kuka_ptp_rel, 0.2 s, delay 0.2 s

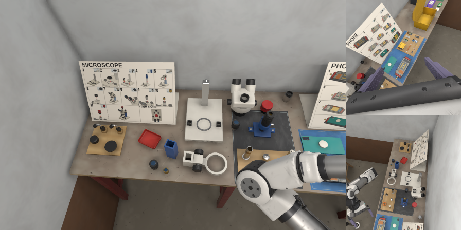R joints -43 84 35 137 76 99 -39, 540 -153 396, 33 -55 -77, -84 -55 3, 110. Torso joints 609. Base. Camera 369 406 924, 52 6 -85, -3 -100 -8

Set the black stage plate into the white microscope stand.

SET_base({forward 15.0, left 33.4, turn_left 0.96})
